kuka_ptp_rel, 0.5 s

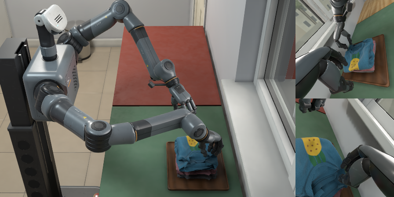R joints 70 62 -69 80 94 -47 -12, 715 -245 108, 4 -3 -100, 76 65 1, 16, tips 17 30 124, 25 63 125, 6 63 124, -14 63 121. L joints 118 43 -129 102 41 -5 82, 617 -57 156, 15 -10 -98, -61 78 -17, 46, tips 17 -16 123, 26 -78 125, 6 -78 125, -15 -78 121. Torso joints 645. Base. Camera 507 -1435 1224, -3 81 -58, 100 2 -1

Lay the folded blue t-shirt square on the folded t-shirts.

R: PTP_REL {A1 1.14, A2 -7.16, A3 4.05, A4 -10.37, A5 10.78, A6 -8.17, A7 -26.78}
R: GRIP(30.2)
R: SET_thumb({thumb_x -0.1, thumb_y -5.2, thumb_z 0.1})
R: SET_index({index_x 0.5, index_y 6.1, index_z 0.1})
R: SET_middle({middle_x 0.0, middle_y 6.5, middle_z 0.1})
R: SET_ring({ring_x 0.0, ring_y 5.4, ring_z 0.0})
L: PTP_REL {A1 -0.35, A2 0.08, A3 0.24, A4 0.01, A5 -0.22, A6 -0.20, A7 -0.06}
L: GRIP(45.5)
SET_torso({t1 1.5})
